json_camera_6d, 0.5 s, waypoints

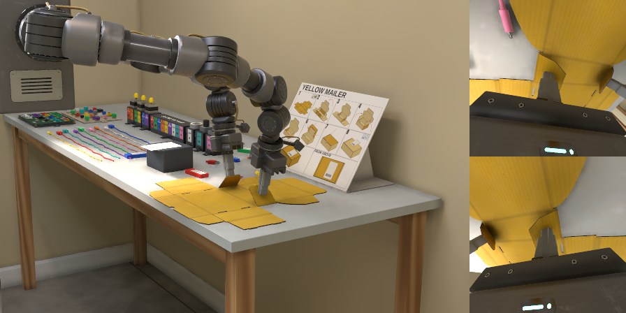R 78 91 2020, -12 90 42, 51 42 -75, 0. L -14 54 2165, 12 99 4, 52 -3 -86, 0. Base. Camera 595, 1 -97 -23
{"right": {"position": [0.078, 0.091, 2.020], "rotation": [0.848, -0.122, 0.515, 0.515, 0.417, -0.749], "gripper": 0.000}, "left": {"position": [-0.014, 0.054, 2.165], "rotation": [0.849, -0.120, 0.515, 0.516, -0.028, -0.856], "gripper": 0.000}, "base": [0.000, 0.000, 0.000]}

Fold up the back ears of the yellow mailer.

{"right": {"position": [0.073, 0.111, 2.033], "rotation": [0.848, -0.119, 0.516, 0.512, 0.428, -0.744], "gripper": 0.000}, "left": {"position": [-0.009, 0.078, 2.163], "rotation": [0.848, -0.125, 0.515, 0.515, -0.040, -0.856], "gripper": 0.000}, "base": [0.000, 0.000, 0.000]}
